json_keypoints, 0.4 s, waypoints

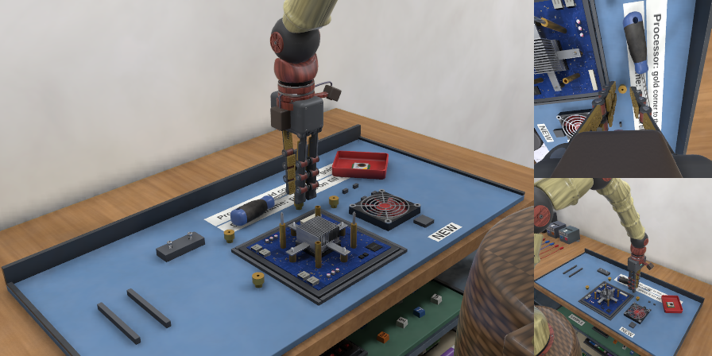R 621 80 57, 0 1 -100, 99 14 0, 28. Camera -304 622 596, 80 -41 -43, -48 -88 -4
{"arm": {"points": [620.4, 79.2, 177.2, 596.8, 76.4, 57.2, 644.4, 83.3, 57.3]}}

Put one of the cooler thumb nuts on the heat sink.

{"arm": {"points": [619.7, 79.0, 161.6, 596.2, 76.2, 41.5, 643.9, 83.0, 41.7]}}
